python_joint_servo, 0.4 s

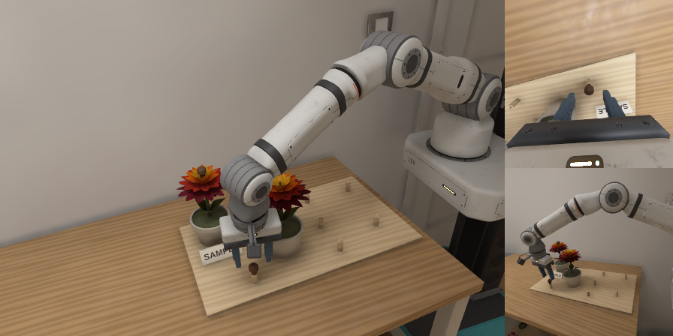R joints -20 59 56 -10 69 119, 728 203 887, -2 -17 -98, 100 -9 0, 52. Torso joints 489. Camera 834 745 1449, -19 -83 -53, -96 27 -8
arm.servo_j([-0.345, 1.032, 0.981, -0.169, 1.207, 2.076])
arm.gripper.move(0.052)
torso.move(0.489)

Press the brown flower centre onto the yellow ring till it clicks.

arm.servo_j([-0.344, 1.037, 0.985, -0.170, 1.198, 2.074])
arm.gripper.move(0.034)
